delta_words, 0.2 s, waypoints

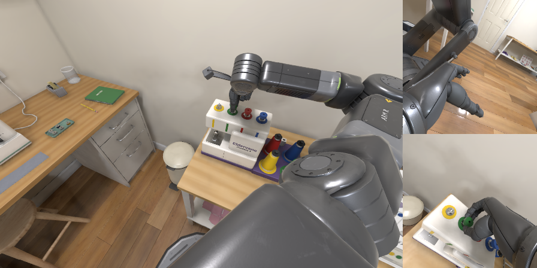R 126 397 477, 0 100 0, 27 0 96, 20, tips 15 29 124, 24 64 125, 5 65 125, -10 43 56, -22 42 51. L -219 880 -345, 12 47 -88, -99 3 -12, 96, tips 15 12 123, 21 -106 124, 4 -106 125, -13 -107 122, -28 -104 102. Base. Head -37 49. Camera 1419, 1 76 65, 100 -1 0

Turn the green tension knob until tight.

R right 1 near 1 ccw 4 open 2t500499500i500502500m500502500r500500500l500500500 L right 0 B500500500
